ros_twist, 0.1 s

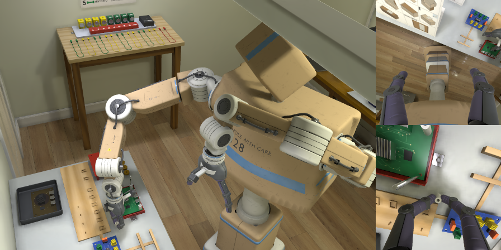R 368 -371 851, 0 0 -100, 19 98 0, 7, tips 0 -12 146, 0 11 146. L 284 -21 1233, 0 0 -100, 0 -100 0, 126, tips 0 75 146, 0 -74 147. Base. Camera 915 409 2095, -60 -50 -62, -67 74 5

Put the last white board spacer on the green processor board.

right_twist: {linear: {x: -0.003, y: 0.001, z: 0.181}, angular: {x: 0.00, y: 0.00, z: 0.00}}
right_gripper: {position: 0.000}
right_thumb: {thumb_x: 0.000, thumb_y: 0.000, thumb_z: 0.000}
right_index: {index_x: 0.000, index_y: 0.000, index_z: 0.000}
left_twist: {linear: {x: 0.000, y: 0.000, z: 0.000}, angular: {x: 0.00, y: 0.00, z: 0.00}}
left_gripper: {position: 0.126}
left_thumb: {thumb_x: 0.000, thumb_y: 0.000, thumb_z: 0.000}
left_index: {index_x: 0.000, index_y: 0.000, index_z: 0.000}
cmd_vel: {linear: {x: 0.000, y: 0.000}, angular: {z: 0.00}}
